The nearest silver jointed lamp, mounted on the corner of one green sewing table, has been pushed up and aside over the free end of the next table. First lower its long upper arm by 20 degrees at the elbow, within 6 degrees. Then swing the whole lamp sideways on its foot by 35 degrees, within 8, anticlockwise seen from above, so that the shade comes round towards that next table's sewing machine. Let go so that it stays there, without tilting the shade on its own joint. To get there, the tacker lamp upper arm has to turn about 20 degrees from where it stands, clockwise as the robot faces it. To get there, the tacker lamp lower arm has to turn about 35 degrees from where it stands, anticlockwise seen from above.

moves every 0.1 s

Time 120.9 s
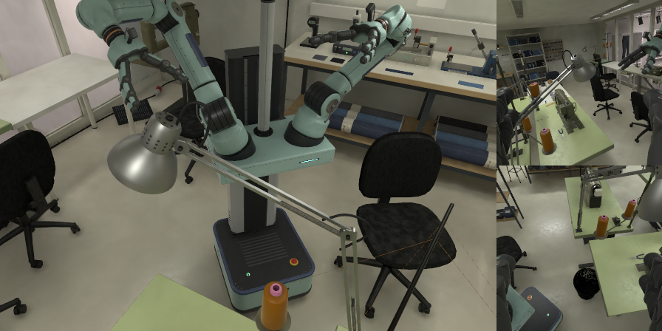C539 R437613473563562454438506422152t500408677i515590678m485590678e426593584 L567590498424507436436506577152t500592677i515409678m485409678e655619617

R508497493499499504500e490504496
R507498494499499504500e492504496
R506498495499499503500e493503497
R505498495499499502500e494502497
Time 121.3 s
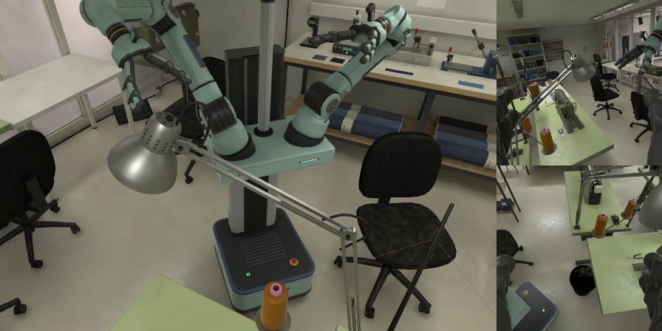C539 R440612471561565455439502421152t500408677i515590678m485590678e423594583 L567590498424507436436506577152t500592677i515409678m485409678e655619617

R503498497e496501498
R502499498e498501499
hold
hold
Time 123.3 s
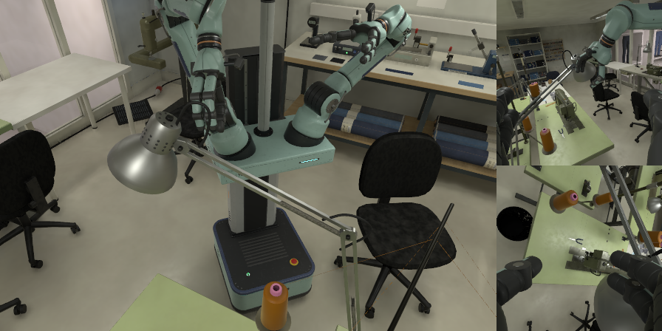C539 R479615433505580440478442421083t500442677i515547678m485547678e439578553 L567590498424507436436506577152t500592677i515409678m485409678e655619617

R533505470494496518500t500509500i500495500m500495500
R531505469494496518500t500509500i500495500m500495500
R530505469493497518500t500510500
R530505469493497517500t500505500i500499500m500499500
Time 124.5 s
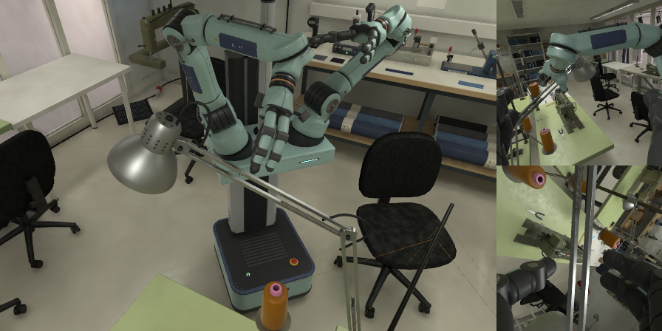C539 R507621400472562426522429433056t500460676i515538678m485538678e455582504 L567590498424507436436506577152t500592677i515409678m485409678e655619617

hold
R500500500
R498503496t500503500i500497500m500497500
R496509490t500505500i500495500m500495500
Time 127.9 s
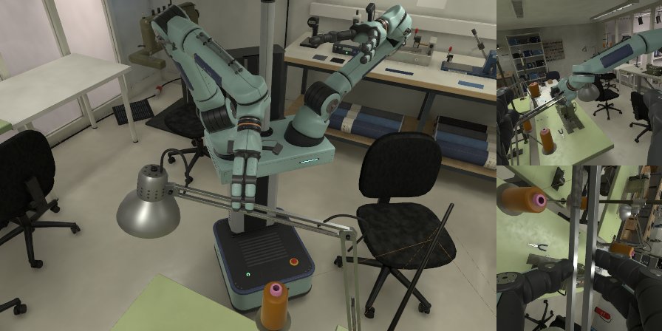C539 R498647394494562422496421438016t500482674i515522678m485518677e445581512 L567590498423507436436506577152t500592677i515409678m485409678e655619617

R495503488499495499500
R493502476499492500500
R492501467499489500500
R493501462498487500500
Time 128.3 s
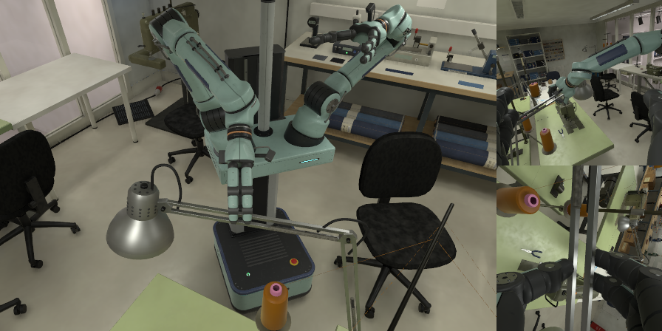C539 R496648384503562422503422438016t500482674i515522678m485518677e444583509 L567590498424507436436506577152t500592677i515409678m485409678e655619617

R494501460498487500500
R496500460498487500500
R498500459498486500500
R500500458498486500500
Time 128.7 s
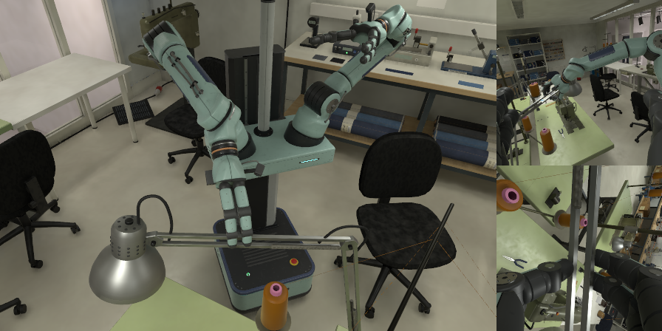C539 R495648369516563424514422439016t500482674i515522678m485518677e440589498 L567590498424507436436506577152t500592677i515409678m485409678e655619617

R502500459498487500500
R504500459498487500500e486533462
R505500460497487500500
R506500462497487499500
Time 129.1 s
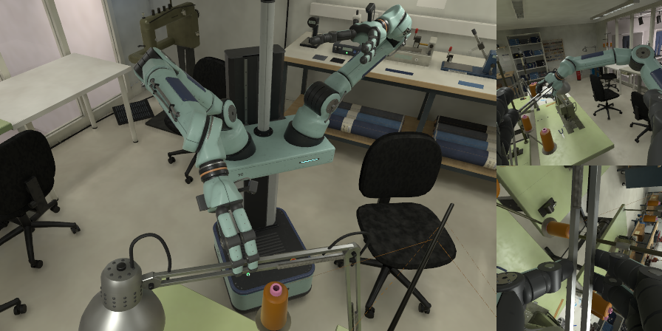C539 R497648351532563429526422443016t500482674i515522678m485518677e436602482 L567590498424507436436506577152t500592677i515409678m485409678e655619617

R507500466498489499500
R505500475498492499500
R503500483497494500500i500483493
R501500491
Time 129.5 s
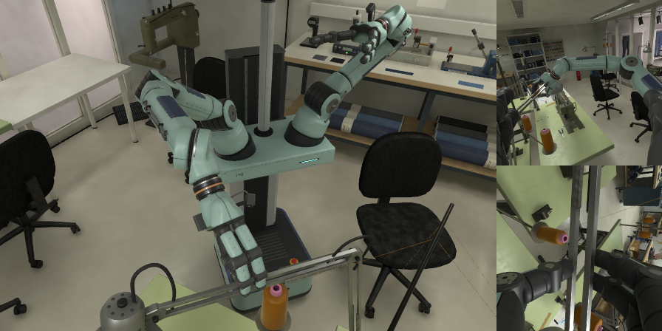C539 R500648342540562433532422447016t500482674i515522678m485518677e437613471 L567590498424507436436506577152t500592677i515409678m485409678e655619617

hold
hold
hold
R499500500500500500500
hold
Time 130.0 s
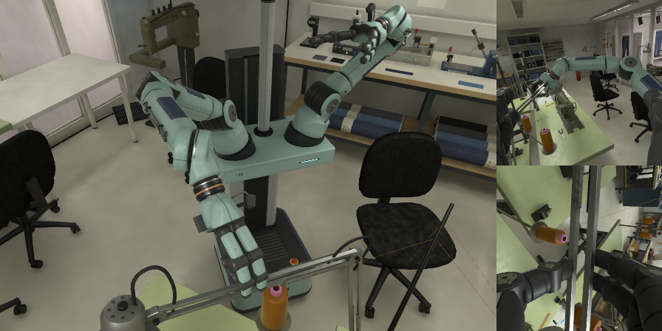C539 R500648342539563433532422446016t500482674i515522678m485518677e438614470 L567590498423507436436506577152t500592677i515409678m485409678e655619617

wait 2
Rt500506499i500489496m500494498
Rt500501500i500498500m500499500
Rt500499500i500501500m500501500
hold
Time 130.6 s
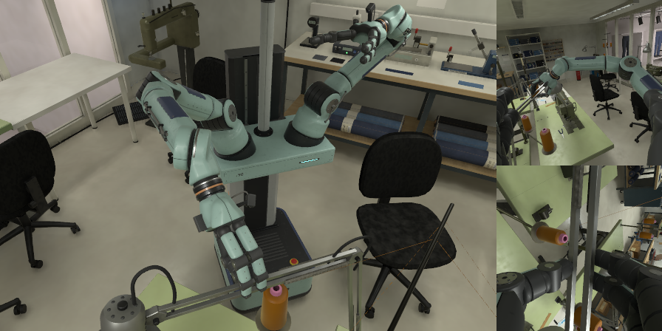C539 R500648342539563433533422446017t500481675i515523679m485519677e438614470 L567590498423507436436506577152t500592677i515409678m485409678e655619617

Rt500499500i500500499m500500499
Rt500499500i500500499m500500499
Rt500496500i500503499m500503499
Rt500495500i500503499m500504499
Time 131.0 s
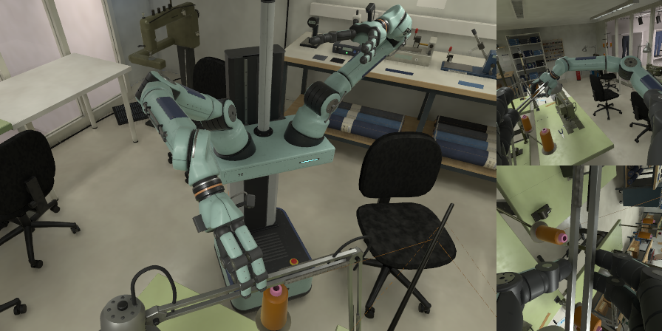C539 R500648342539562433532422447023t500478675i515526678m485522677e437614470 L567590498423507436436506577152t500592677i515409678m485409678e655619617

Rt500495500i500503500
Rt500498500i500501500m500501500
R499498503t500496501i500502500m500505501
R495493508499500499500t500492501i500506500m500508501
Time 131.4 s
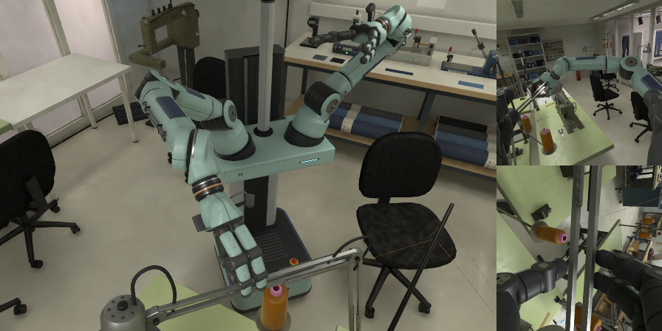C539 R500648342539562432532422447029t500474675i515528678m485524676e437613470 L567590498424507436436506577152t500592677i515409678m485409678e655619617

R490485515t500488501i500509500m500512501
R484476524t500487501i500511500m500514501
R481471531t500487501i500511500m500513501
R480469534t500488501i500511500m500512501
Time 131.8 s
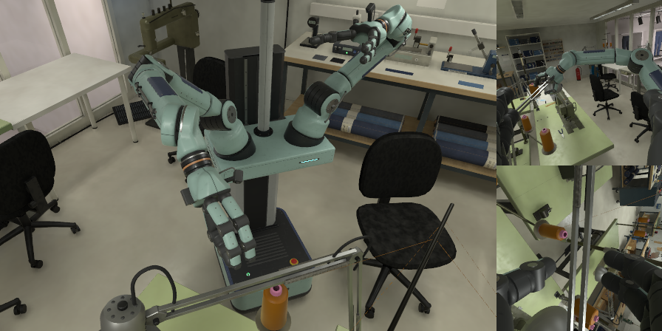C539 R493637353540561431532421448061t500458676i515541678m485541678e431606480 L567590498423507436436506577152t500592677i515409678m485409678e655619617

R481471532t500488500i500511500m500511500
R485477526t500490500i500510500m500509500
R490485518m500506500
R495493508
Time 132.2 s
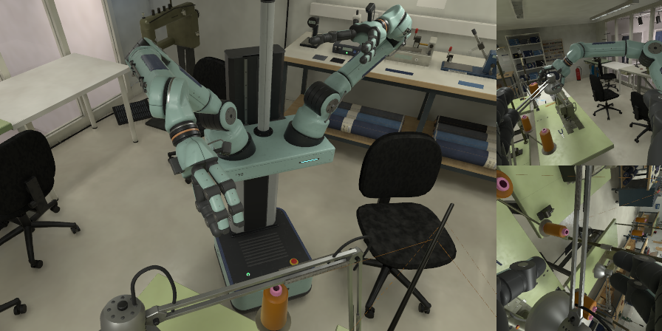C539 R487629363540561432532421448082t500447677i515551678m485551678e428598492 L567590498423507436436506577152t500592677i515409678m485409678e655619617

R498498502
hold
hold
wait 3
R499500499
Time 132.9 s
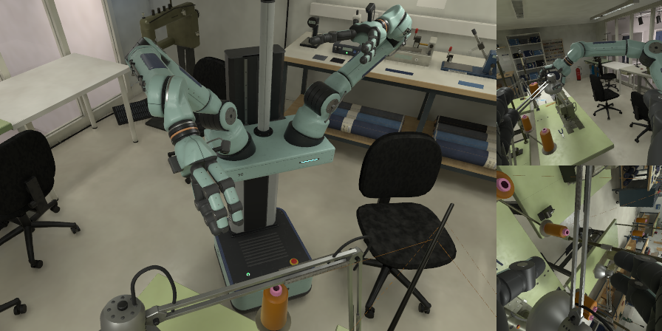C539 R487629363540561432532421447083t500446677i515552678m485552678e428598493 L567590498424507436436506577152t500592677i515409678m485409678e655619617

hold
hold
hold
hold
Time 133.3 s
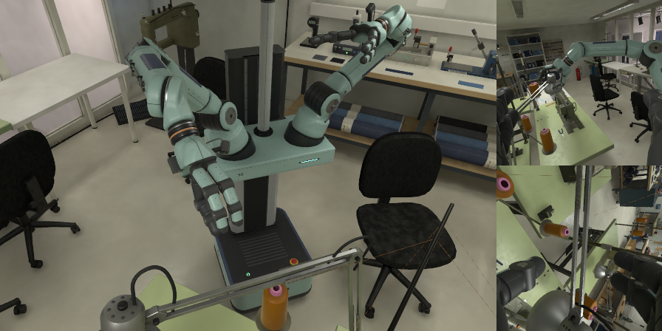C539 R487629363540561432532421447083t500446677i515552678m485552678e428598492 L567590498424507436436506577152t500592677i515409678m485409678e655619617

hold
hold
hold
hold
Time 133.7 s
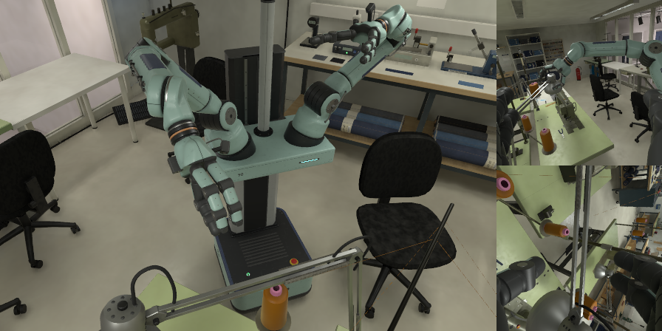C539 R487629363540561432532421447083t500446677i515552678m485552678e428598492 L567590498424507436436506577152t500592677i515409678m485409678e655619617

done
